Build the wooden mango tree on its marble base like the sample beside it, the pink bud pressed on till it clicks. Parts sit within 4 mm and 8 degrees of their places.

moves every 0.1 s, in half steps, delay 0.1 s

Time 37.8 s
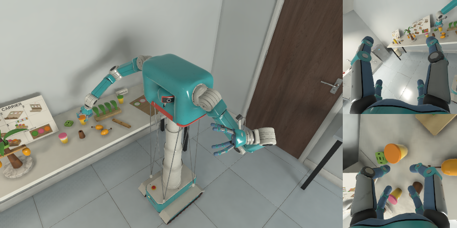C539 R333758557451586512541535416058t500465623i536500623m500536623r464500623e396690608 L547658406401513507504479598126t500573623i573500623m500427623r427500623e599708446

hold
hold
hold
hold
R504494465497500490500 B500500500
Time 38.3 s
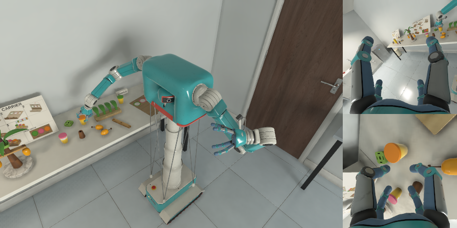C539 R333758556451586512541535416058t500465623i536500623m500536623r464500623e396690608 L547658406401513506504479598126t500573623i573500623m500427623r427500623e599708447

R506490428495500479500
R511492396493498472500
R513498384493498472500
R505516413496498482500
R494530456497498490500
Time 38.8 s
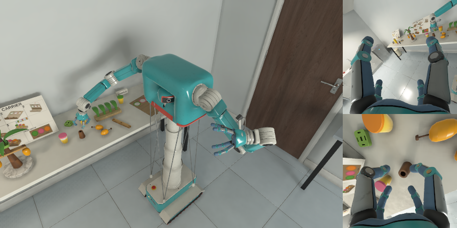C539 R335759532470595507548522415058t500465623i536500623m500536623r464500623e391693588 L547658406401513506504479598126t500573623i573500623m500427623r427500623e599708447

R493522485
R497506497
hold
hold
R491518507
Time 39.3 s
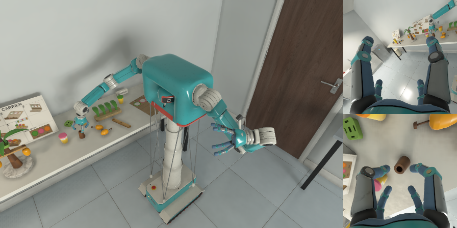C539 R334762530471596506549520415058t500465623i536500623m500536623r464500623e391694584 L547658406401513506504479598126t500573623i573500623m500427623r427500623e599708447

R483538511
R485550507502502501500
R490552503
R497544501
R499532502
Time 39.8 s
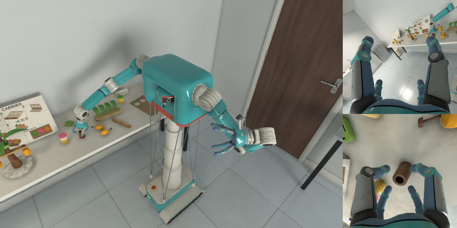C539 R331775531471596507548521415058t500465623i536500623m500536623r464500623e393698577 L547658406401513506504479598126t500573623i573500623m500427623r427500623e599708447

R500522500
R500514500
hold
hold
Rt500504500i495500500m500496500r504500500
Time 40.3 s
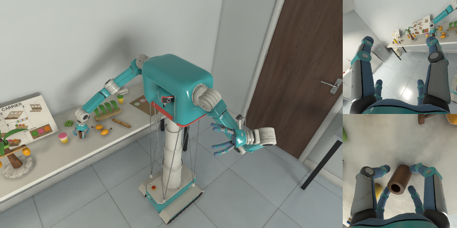C539 R331778531471595507548521415058t500465623i536500623m500536623r464500623e394699575 L547658406401513506504479598126t500573623i573500623m500427623r427500623e599708447

Rt500505500m500495500r505500500
Rt500505500i494500500m500495500r505500500
Rt500505500i494500500m500495500r505500500
Rt500505500i494500500m500495500r505500500
Rt500505500i494500500m500495500r505500500
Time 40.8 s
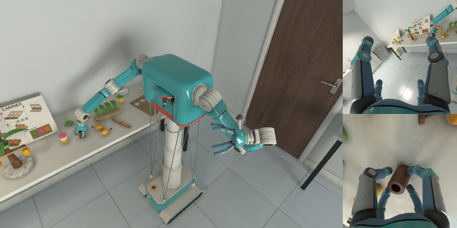C539 R331778531471595507548521415044t500472623i528500623m500529623r471500623e394699575 L547658406401513506504479598126t500573623i573500623m500427623r427500623e599708447

Rt500505500i494500500m500495500r505500500
Rt500505500i494500500m500495500r505500500
Rt500505500i494500500m500495500r505500500
Rt500501499i498500499m500498499r501500499
Rt500504498i493500497m500493497r506500497
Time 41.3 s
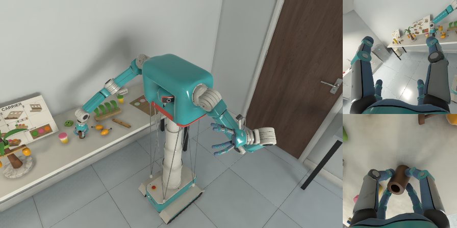C539 R331778531471595507548521415035t500477624i523500624m500525624r475500624e393699575 L547658406401513506504479598126t500573623i573500623m500427623r427500623e599708447

Rt500508496i488500494m500488495r512500495
Rt500510496i485500494m500486495r514500495
Ri486500494m500487495
hold
hold
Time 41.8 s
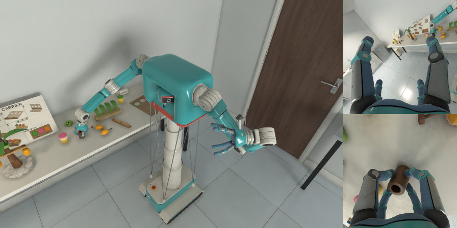C539 R331778531471595507548521415032t500478623i522500623m500523623r476500623e394699575 L547658406401513506504479598126t500573623i573500623m500427623r427500623e599708447

R500488500
R501472503
R506450508
R512430515498504499500
R521414531498510499500
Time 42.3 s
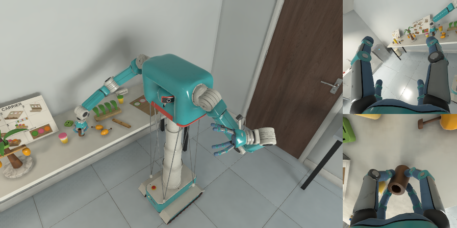C539 R332769533471596507547520414032t500478623i522500623m500523623r476500623e392696582 L547658406401513506504479598126t500573623i573500623m500427623r427500623e599708447

R531404545498512499500
R538402554497516501500
R540406556495518502500
R540406556494518504500
R540406554496520505500
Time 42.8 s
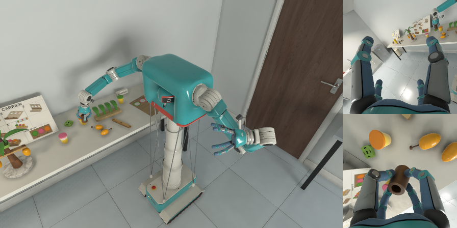C539 R341746545470595508535519408032t500478623i522500623m500523623r476500623e392689602 L547658406401513506504479598126t500573623i573500623m500427623r427500623e599708447

R540406554495522507500
R540408556494522511500
R540408556494522511500
R540406556492524510500
R542410561492526510500
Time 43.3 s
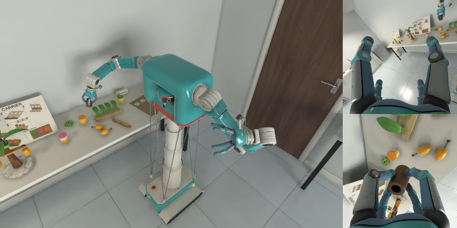C539 R352721561464593510514516402032t500478623i522500623m500523623r476500623e397674621 L547658406401513506504479598126t500573623i573500623m500427623r427500623e599708447

R541420563493524508500e541428563
R534440554494520506500e542450551
R524462540497514503500e532472535
R512482521e516484516
R504494506500502500500
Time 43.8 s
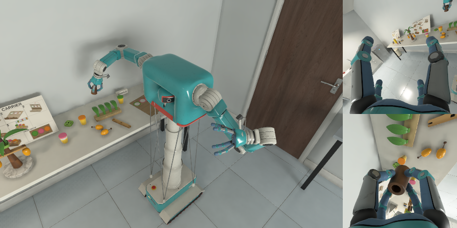C539 R361705575460591511496511401032t500478623i522500623m500523623r476500623e407658636 L547658407401513506504479598126t500573623i573500623m500427623r427500623e599708447

hold
hold
R499498502
hold
B497500500
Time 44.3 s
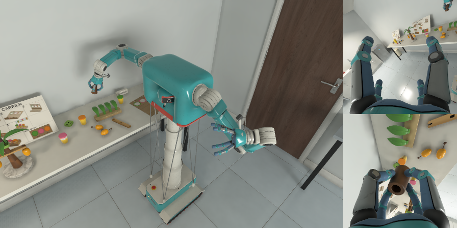C539 R361704575460591512495511401032t500478623i522500623m500523623r476500623e407658637 L547658406401513506504479598126t500573623i573500623m500427623r427500623e599708447

B488500499
B476500499
B464500498
B454500497
B446500495
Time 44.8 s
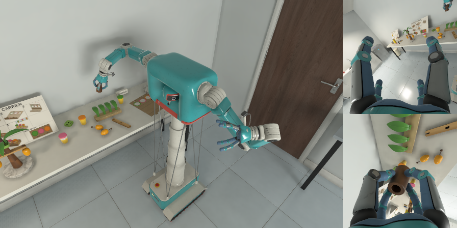C539 R372705585460591512495511401032t500478623i522500623m500523623r476500623e419658647 L559658416401513506504479598126t500573623i573500623m500427623r427500623e611708457

B441501494
B438501494
B437500496
B440500496
B446500495
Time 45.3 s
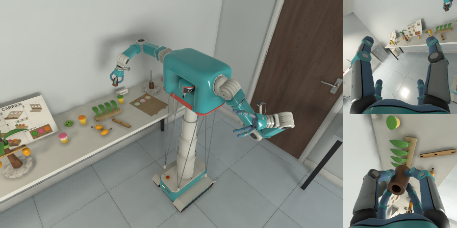C539 R399704608460591512494510401032t500478623i522500623m500523623r476500623e446658669 L583657437401513508505479598126t500573623i573500623m500427623r427500623e635708476

B455501496
B466501497
B478501500
hold
hold
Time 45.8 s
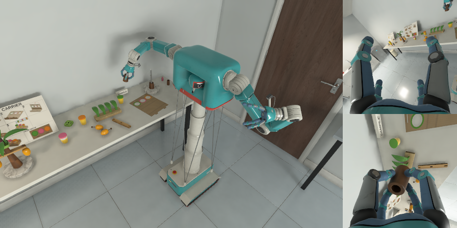C539 R412704620460591512493510401032t500478623i522500623m500523623r476500623e459658680 L594657447401513509506479598126t500573623i573500623m500427623r427500623e646708485

R495500496
hold
hold
hold
Rt500508497i487500495m499487495
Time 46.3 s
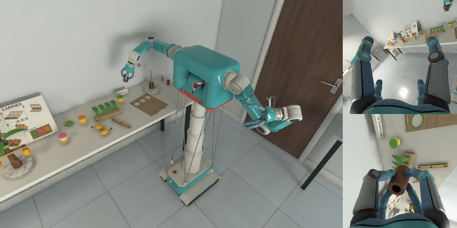C539 R411705619460591512493510401032t500478623i522500623m500523623r476500623e459658680 L594658447401513509506479598126t500573623i573500623m500427623r427500623e647708485

hold
Rm499487495
Rm499487495
R502496505m499487495 B500500500
R512490521498506499500m499487495
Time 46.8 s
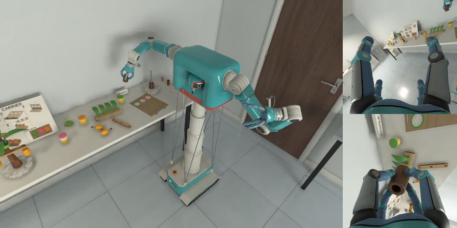C539 R411704619460591512493511401032t500478623i522500623m500523623r476500623e459658680 L593658446401513509506479598126t500573623i573500623m500427623r427500623e647708485

R525484543496514499500m499487495
R539486571494522498500m499487495
R548494593493528495500m499487495
R553500603494530492500m499487495e598526547
R551502603496530488500m499487495e594512540
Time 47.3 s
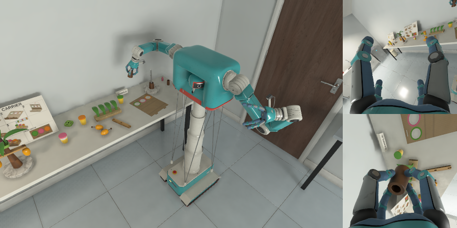C539 R422703639467593515473506404032t500478623i522500623m500523623r476500623e478665691 L593658447401513509506479598126t500573623i573500623m500427623r427500623e647708485

R547502601499530485500m499487495
R547504601500532483500m498487495
R549506602502530484500m498487495
R550506600502528484500m498487495
R550506600503528486500m498487495r513499495
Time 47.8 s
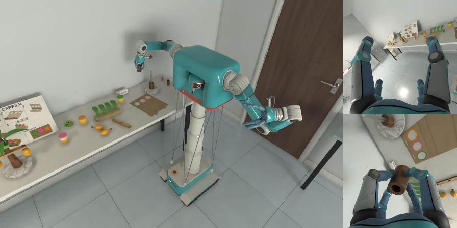C539 R435704667486597521449511415032t500478623i522500623m500523623r476500623e500669697 L593658447401513509506479598126t500573623i573500623m500427623r427500623e646708485

R550506600504526489500i487499495m498487495r513499495
R549506602503522492500i487499495m498487495r513499495
R550506600502520494500i487499495m498487495r513499495e567512496
R550510600503518497500m498487495r513499495
R546518593503516497500m498487495r513499495
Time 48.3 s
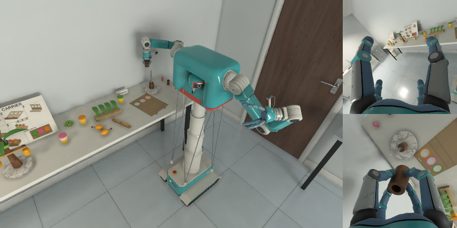C539 R449707695498597524433517428032t500478623i522500623m500523623r476500623e519670697 L593658447401513509506479598126t500573623i573500623m500427623r427500623e647708485

R531528562503510499500m498487495r513499495
R514534526502504501500m498487495r513499495
R502524507m498487495r513499495
Rm498487495r513499495
Ri487499495m498487495r513499495
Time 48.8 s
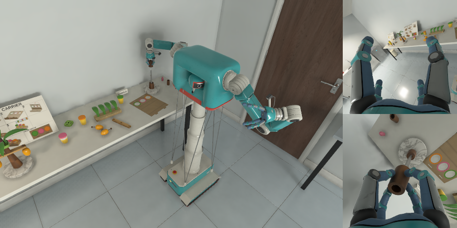C539 R453713704499597526430518431032t500478623i522500623m500523623r476500623e525672695 L593658447401513509506479598126t500573623i573500623m500427623r427500623e647708485

R501498498i487499495m498487495r513499495
Rt500507497i488499495m498489495r512499495
R499504497498502499500t500506498i490499496m498490496r510499496
R497512497498504499500t500505498i492499497m498492497r509499497
R497516497498504499500i493499497m498493497r508499497
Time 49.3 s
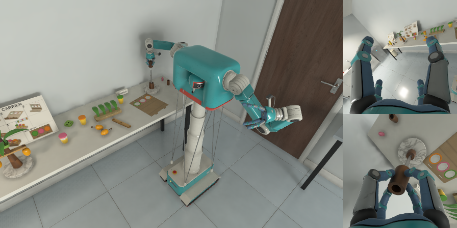C539 R453715703500597525429517432032t500477623i522500623m500523623r476500623e525672695 L593658447401513509506479598126t500573623i573500623m500427623r427500623e647708485

R497516497498504499500t500504499m498494498r507499498
R499518497498502499500i494499498m498494498r507499498
R500522500i494499498m498494498r506499498
R500526500i494499498m498494498r506499498
R500528500i494499498m498495498r506499498
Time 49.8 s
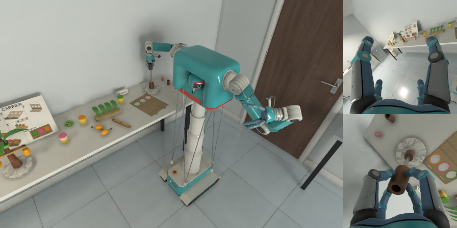C539 R453721703501597524428517433033t500477623i522500623m500524623r476500623e524675694 L593658447401513509506479598126t500573623i573500623m500427623r427500623e647708485

R500536500i495499498m498495498r506499498
R500544500i495499498m498495498r506499498
R500548500i495499498m498495498r506499498
R500548500502500501500i495499498m498495498r506499498
R499536497515500499500i495499498m498495498
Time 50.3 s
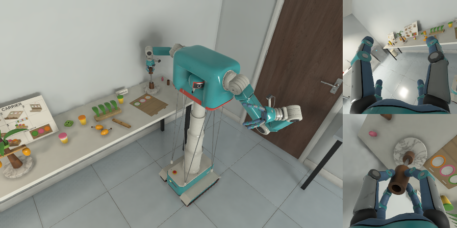C539 R453732703501597524428517433033t500477623i522500623m500524623r476500623e525679693 L593658447401513509506479598126t500573623i573500623m500427623r427500623e647708485

R499522496530500500500m498495499r506499498
R500516494536500500500m498495499r506499498
R500518494537500498500t500504498i496499499m498496499r506499498
R499520496537500498500i496499499m498495499r507499498
R499518496536500500500i496499499m498496499r507499497
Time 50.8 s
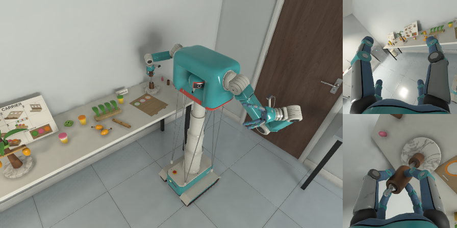C539 R453739703502585553428537442035t500476624i522500623m500524623r475500623e521683692 L593658447401513509506479598126t500573623i573500623m500427623r427500623e647708485

R499518496536500500500i496499499m498496499r507499497
R499520496534500499500i496499499m498495499r507499497
R499528497522500499500i496499499m498495499r508499497
R497536501i496499499m498494499r509499497
R499542502i495499499m498494499r509499497
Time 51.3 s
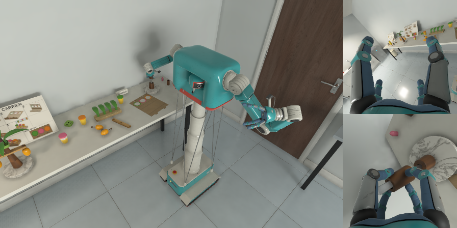C539 R453746702502571570428549452038t500474624i524500623m500526623r473500624e516688690 L593658446401513509506479598126t500573623i573500623m500427623r427500623e647708485

R499544502i495499499m498494499r510499497
R499544502i495499499m498494499r510499497
R499540502i495499499m498494499r510499497
R499532502i495499499m498494499r510499497
R499524502i495499499m498494499r510499497
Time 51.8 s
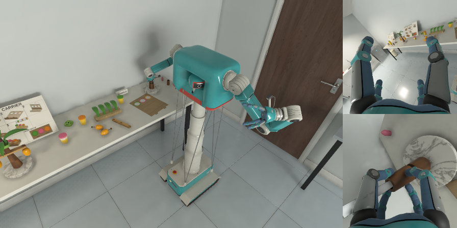C539 R452757702502571570428549452038t500474624i524500623m500526623r473500624e515692687 L593658446401513509506479598126t500573623i573500623m500427623r427500623e647708485

Ri495498499m498494499r510499497
Ri495498499m498494499r510499497
R501504503i495498498m498494498r510499496
Ri495498498m498494498r510499496
R499498502i495498498m498494498r510499496
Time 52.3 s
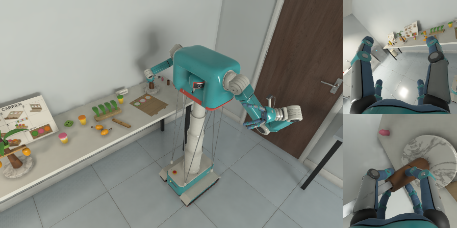C539 R452758702501571570427549452038t500474624i524500623m500526623r472500624e515693687 L594658446401513509506479598126t500573623i573500623m500427623r427500623e647708485

Ri495498499m498494499r510499497
Ri495498499m498494499r510499497
Ri495498499m498494499r510499497
Rt500506498i496499499m498495499r508499497
Rt500502499i498499499m499498499r504500499
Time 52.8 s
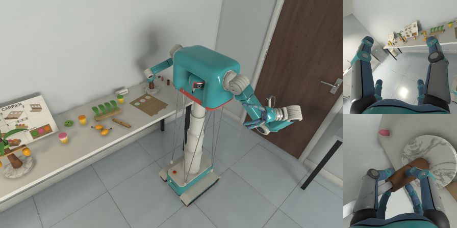C539 R452758702502571570428549452038t500474624i524500623m500526623r472500624e515693687 L593658446401513509506479598126t500573623i573500623m500427623r427500623e647708485

Rt500499500i501500500m500501500r499500500
R500500500t500498500i502500500m500502500r498500500
Rt500497500i504500500m500504500r497500500
Rt500496500i505500500m500505500r496500500
Rt500491500i510500500m500509500r492500500
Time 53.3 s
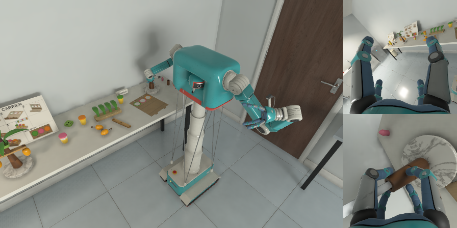C539 R452758702502571570428549452045t500471624i527500623m500529623r469500624e515693687 L593658447401513509506479598126t500573623i573500623m500427623r427500623e647708485

Rt500493499m500506500r494500499
Rm500504500r497500499
hold
hold
hold
